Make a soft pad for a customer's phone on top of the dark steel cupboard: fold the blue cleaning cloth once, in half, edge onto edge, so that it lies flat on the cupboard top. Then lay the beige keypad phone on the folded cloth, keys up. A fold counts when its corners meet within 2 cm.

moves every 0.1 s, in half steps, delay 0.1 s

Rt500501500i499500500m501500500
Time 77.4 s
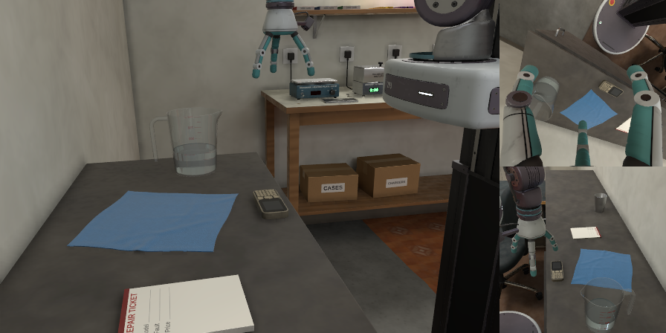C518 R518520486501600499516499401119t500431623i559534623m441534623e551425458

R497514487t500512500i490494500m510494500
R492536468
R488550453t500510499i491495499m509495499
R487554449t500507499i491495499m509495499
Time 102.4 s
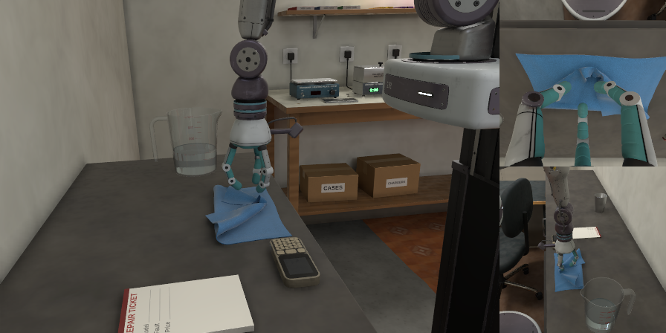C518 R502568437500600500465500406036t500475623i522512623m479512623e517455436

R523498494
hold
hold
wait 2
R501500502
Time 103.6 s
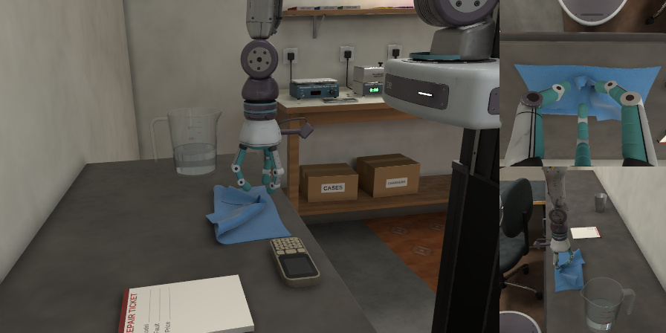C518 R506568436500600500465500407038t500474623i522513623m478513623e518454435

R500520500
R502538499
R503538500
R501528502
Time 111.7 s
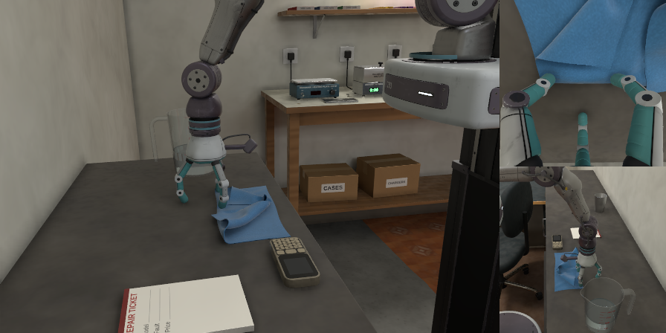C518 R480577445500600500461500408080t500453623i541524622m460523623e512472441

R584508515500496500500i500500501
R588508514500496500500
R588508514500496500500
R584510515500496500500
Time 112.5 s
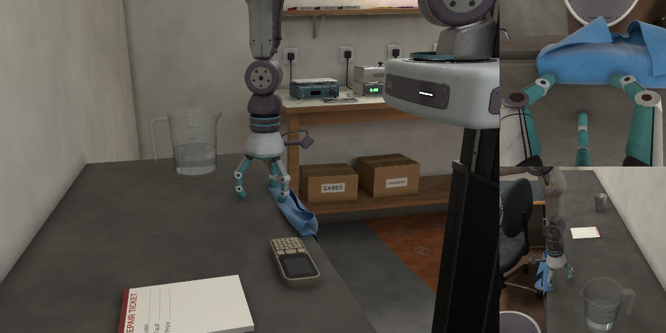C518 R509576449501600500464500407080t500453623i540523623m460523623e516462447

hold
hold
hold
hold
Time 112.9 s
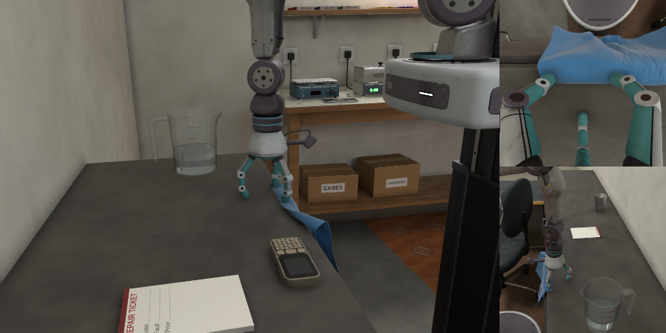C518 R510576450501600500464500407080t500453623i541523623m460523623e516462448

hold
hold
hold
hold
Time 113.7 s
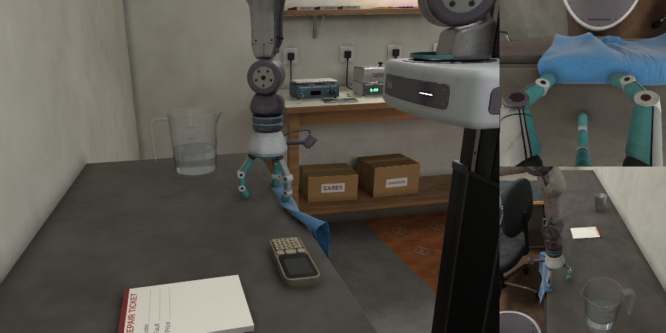C518 R510576450501600500464500407080t500453623i541523623m459523623e516462448

Ri501501501
Rt500501500m499501499
hold
hold
Rm500500501
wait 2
R492508496501484504500
R481508489501468504500
R466506486501460504500
R453506486501462504500
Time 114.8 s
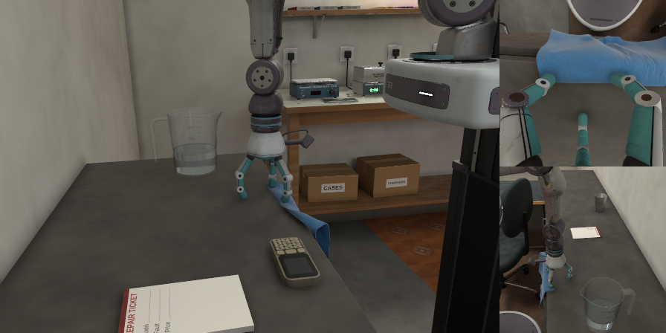C518 R508576449501600500474500403082t500453623i542524623m459524624e516462446

R439506487501462504500
R424506489501464504500i497498500
R409506488501476504500
R398506487
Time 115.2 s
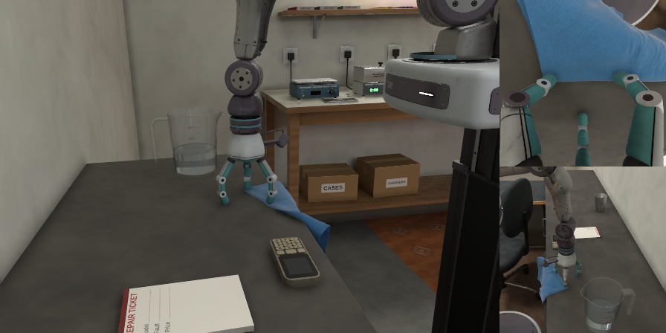C518 R497576446500600500501500400083t500454623i545526623m459524624e514465443

R394504485
R394504485500498503500
R398504484
R410502487
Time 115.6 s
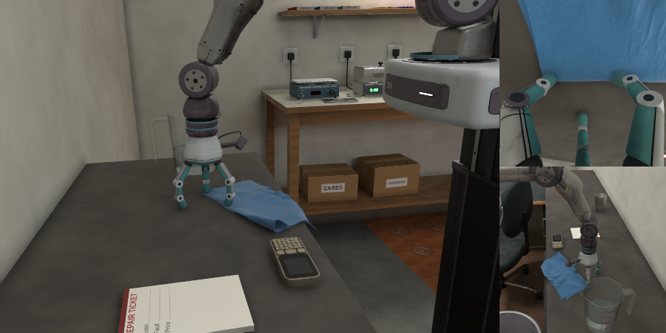C518 R473577443500600500506500400082t500454623i543525623m459524624e511479438

R445496492
R480492498
R497492500
R501494502
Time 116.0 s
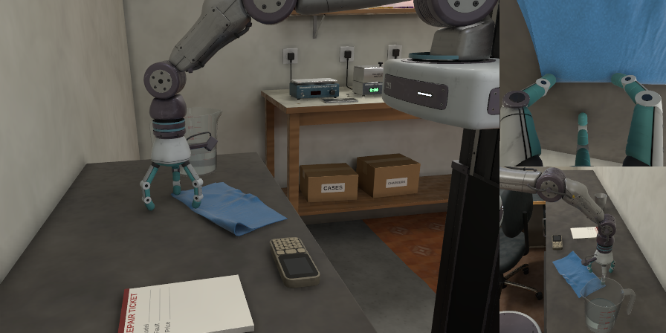C518 R463576441500600500506500400081t500454623i542524623m459524624e510485437

Rm501500500
Rt500499500
R501496502t500496500i502501500m498501499
R504472499
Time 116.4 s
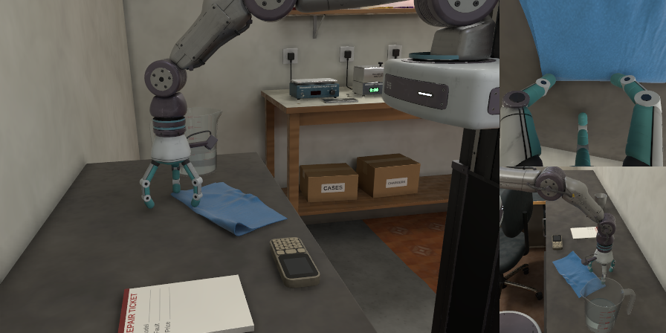C518 R463575441499600500506500400081t500453623i541524623m459524624e510484437

R511450491m498501500
R535452470
R560468447500498500500
R576484432499496498500
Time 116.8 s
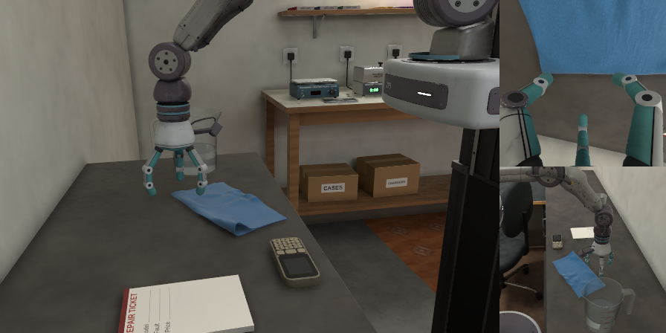C518 R468568437498600500506500400086t500450623i543525623m457525623e511474436

R583492424499496498500
R586496421499496498500
R586498421500496497500
R587498423500496497500
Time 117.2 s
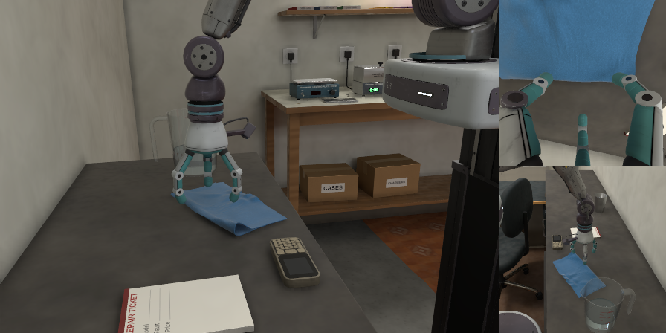C518 R484566421498600500509500400086t500450623i543525623m457525623e515461426

R587498423500496497500
R586498421499496498500
R584498423499494498500
R584498423
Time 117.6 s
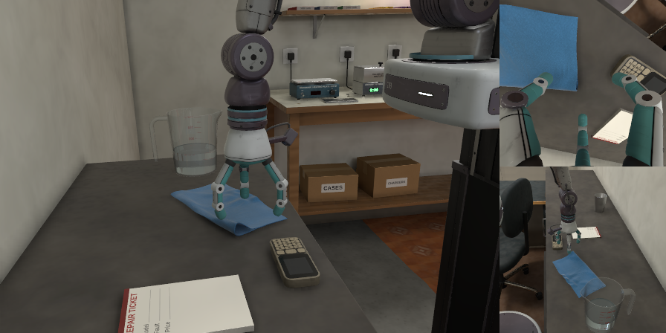C518 R502565405499600500512500401086t500450623i543525623m457525623e520454413

R581498428500496497500
R553498455
hold
hold
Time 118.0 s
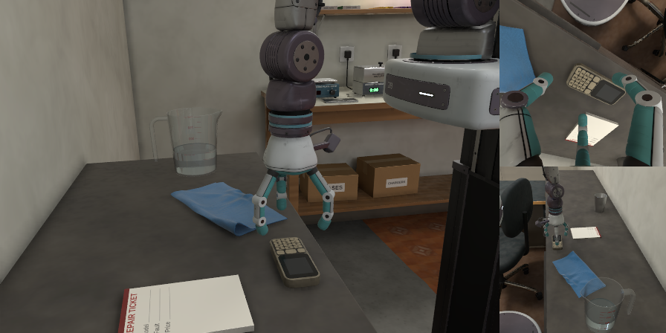C518 R515565392500600500514500401086t500450623i543525623m457525623e527452400

hold
hold
hold
R500526497t500504500i497498500m502499500
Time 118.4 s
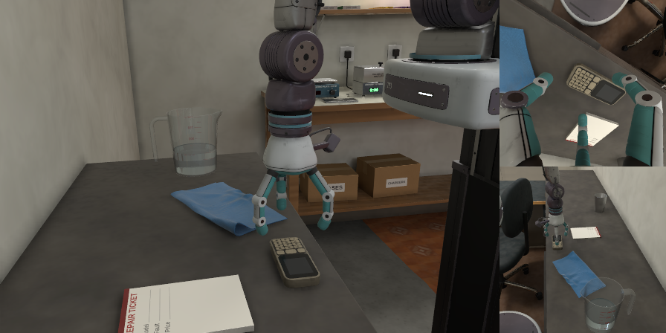C518 R514565393500600500514500401086t500450623i543525623m457525623e527452400

R498552497500502500500t500509500i491495500m508495500
R496556498t500503500i497498500m502499500
R497542500498502501500t500508500i491495500m509495500
R500528500t500498500i502501500m499501500
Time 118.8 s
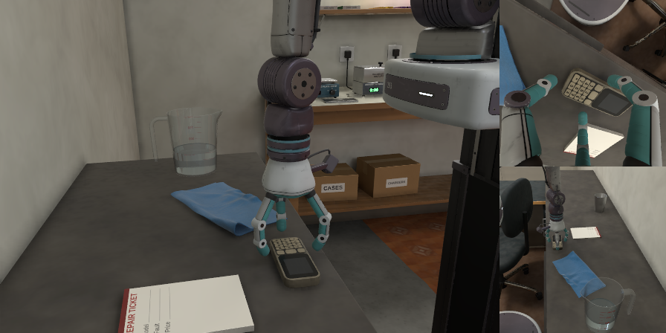C518 R514574392501600500513500401075t500456623i537522623m461522623e525459398

R501518502t500498500
R501510502
Ri504503501
Rt500512500i490494501m510494500
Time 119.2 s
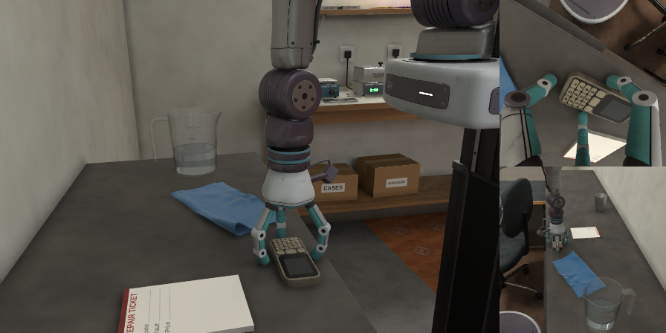C518 R514577392500600500513500401073t500455623i536521622m462522623e523463397

Ri489494501
Rt500512500m510494500
Rt500511500i490494500m511494500
Rt500506500i490494500m505497500
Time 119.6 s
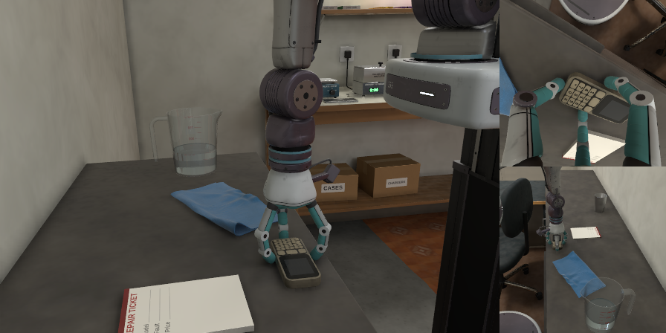C518 R514576391500600500513500401057t500467623i534519623m470517623e524463397

Rt500498500i489494500m500500499
Rt500504498i495497499m505497498
Rt500510497i488493497m512493496
Rt500516495i481489495m519489494
Rm518490494
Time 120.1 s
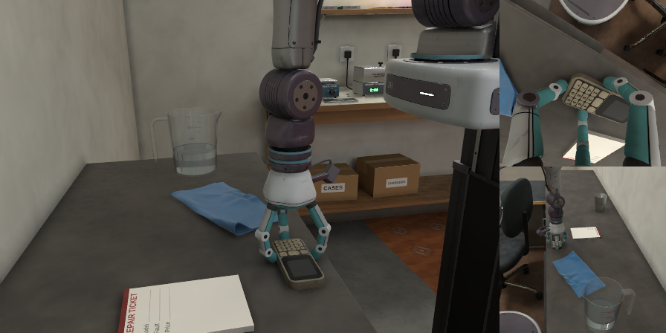C518 R514577391500600500513500401049t500473623i532518622m474515622e524463397

R498496504
R498478504
R500460503i481489494m518490493
R502450503m518490493
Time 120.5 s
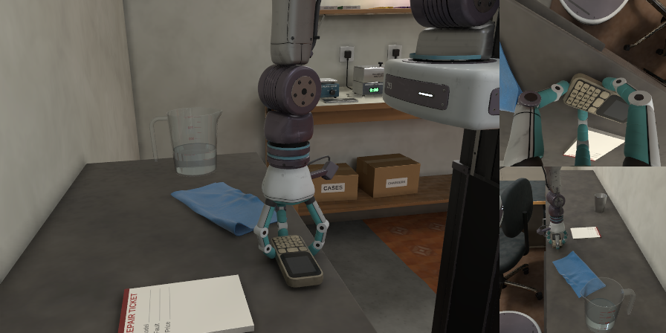C518 R513574392500600500513500401048t500473622i531518623m474515623e524462397

R502460503
R501480502
hold
Rm519491493
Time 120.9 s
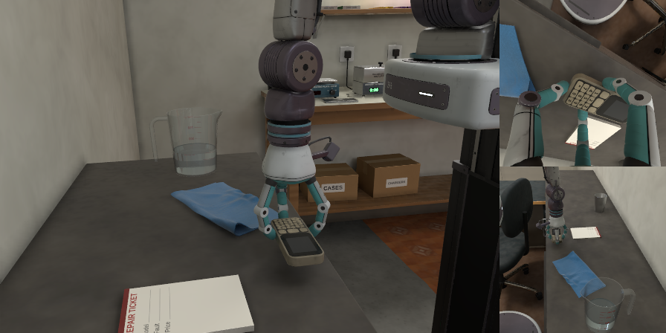C518 R514568392500600500513500401048t500473622i531518623m474515623e526455399

Rm519491493
R490498523500496500500i481490494m519491493
R470496562500490500500i481490494m519491493
R454496593500486500500i480490494m519491493
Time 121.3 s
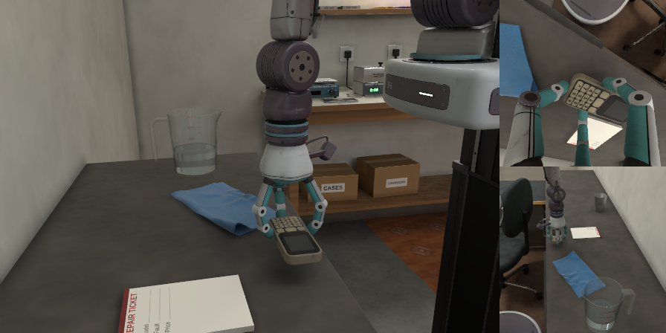C518 R512568395500600500515500401048t500473622i531518623m474515623e526455400

R449496602500484500500i480490494m519492493
R447496601500482500500i480490494m519492493
R447496601500482500500i480490494m519492493
R449496600500482500500i480490494m519492493
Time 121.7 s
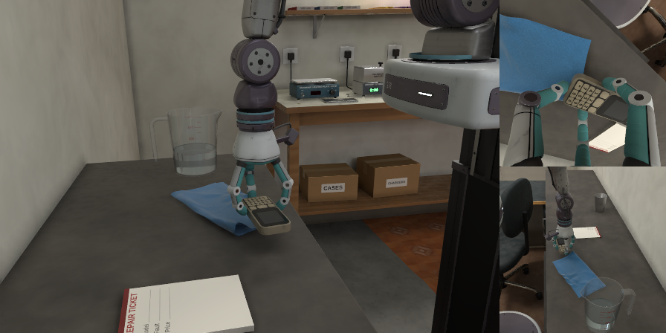C518 R502567415500600500526500404048t500473622i531518623m474515623e519455416

R450496601500482500500i480490494m519492493
R449496602500482503500i480490494m519492493
R449496602500484503500i480491494m519492493
R454506590500486500500i480491494m519492493
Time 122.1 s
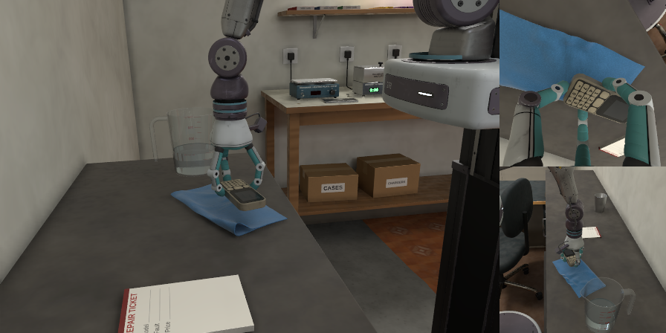C518 R491567435500600500538500408048t500473622i531518623m474515623e516457432

R465520571500488500500i480491494m520492493
R478532546500492500500i480491494m520493493
R491536520i480491494m520493493
R498530504t500512496i480491494m520493493
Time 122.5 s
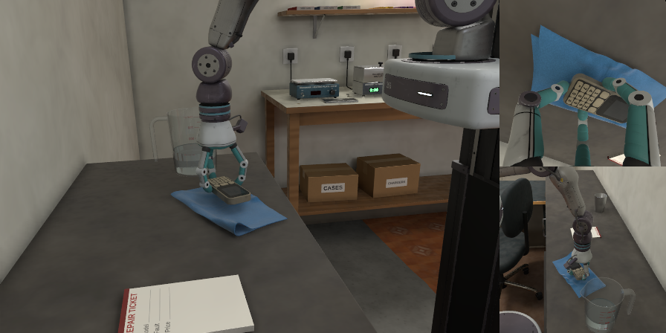C518 R485572448501600500545499411048t500473622i531518623m474515623e514464442

R500522500i480491494m520493493
R501512502t500506498i490495498m510496497
R503506500t500501500i499500500m501500500
R503500500t500498500i502501500m498501500
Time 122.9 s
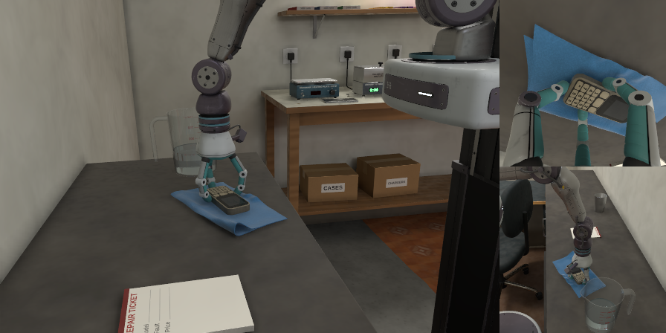C518 R484576448501600500545500411049t500473623i532518623m474515623e513469443

Rt500496500i503502500m497502500
Rt500488500i507504500m492504500
Ri507504500m492504500
Ri502501500m495503500
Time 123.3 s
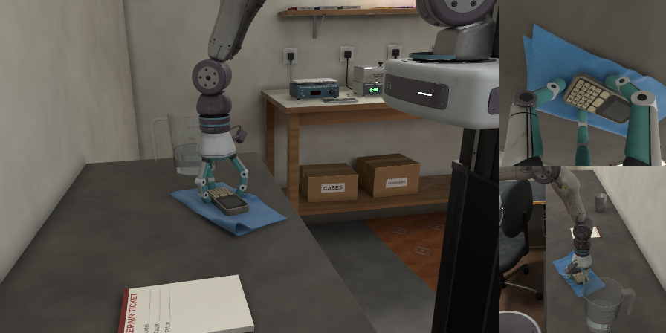C518 R484576448501600500545500411062t500465623i537521623m468518623e513469443

Ri497499500
hold
hold
R501478502t500488500i508505500m490506500
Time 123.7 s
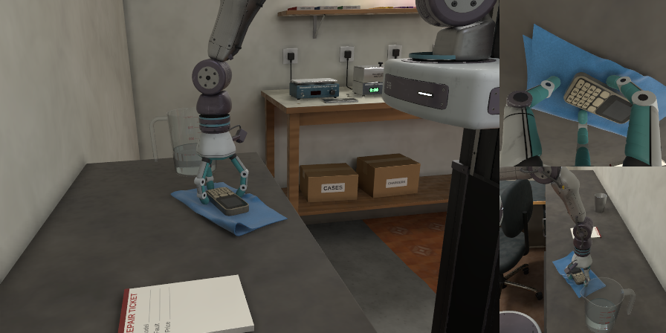C518 R484576448501600500545500411068t500460623i536521623m465520623e513469443

R501454502
R506442501t500491500
R512440498
R523436497
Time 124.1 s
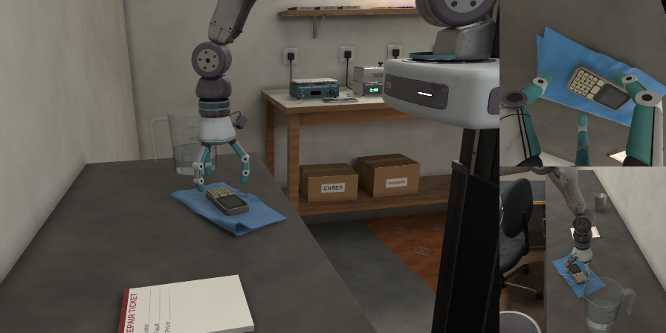C518 R485567448500600500545500411088t500449623i544525623m456525623e515463443

R536434497
R549434494500500500500
R556434494
R561434493
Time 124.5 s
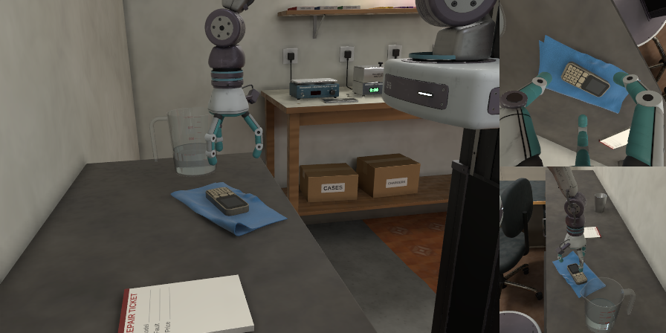C518 R492553447500600500545500411089t500449623i544525623m455526623e521449442

R559440494
R537462496
R514486499
hold
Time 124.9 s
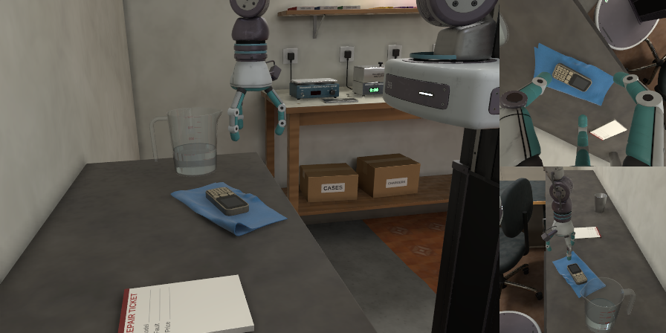C518 R502543445500600500545500411089t500448623i544526623m455526623e530437440

hold
hold
hold
hold
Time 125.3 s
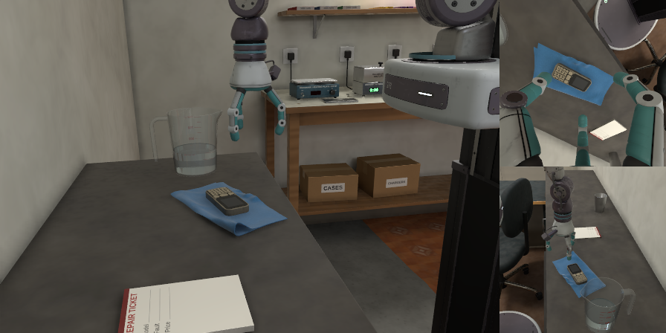C518 R502543445500600500545500411089t500448623i544526623m455526623e530436440

hold
hold
hold
hold
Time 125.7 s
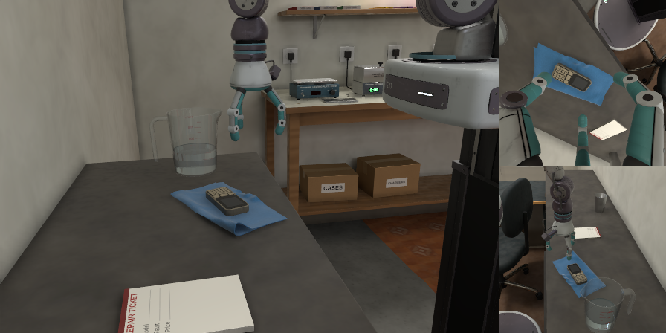C518 R502543445500600500545500411089t500448623i544526623m455526623e530437440

hold
hold
hold
hold
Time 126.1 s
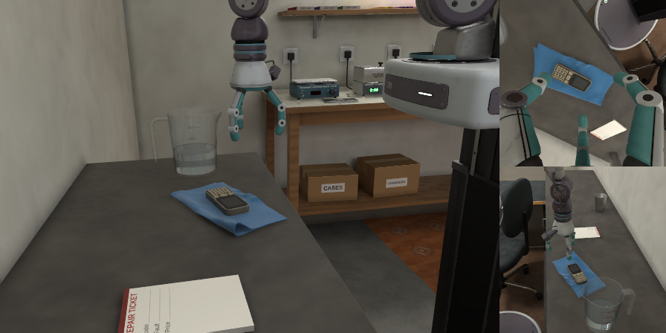C518 R502543445500600500545500411089t500448623i544526623m455526623e530437440

done
